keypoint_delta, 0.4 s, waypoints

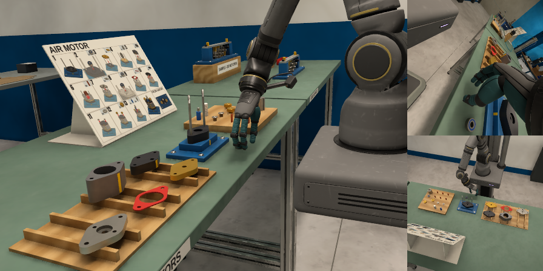R 86 275 839, 0 100 0, -57 0 -82, 33, tips 12 16 104, 18 62 105, 3 62 105. Base. Camera 306, -2 29 96, 100 5 0

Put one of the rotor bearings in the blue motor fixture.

R490490540503500503497500497t500500500i500501501m500500500 B500500500
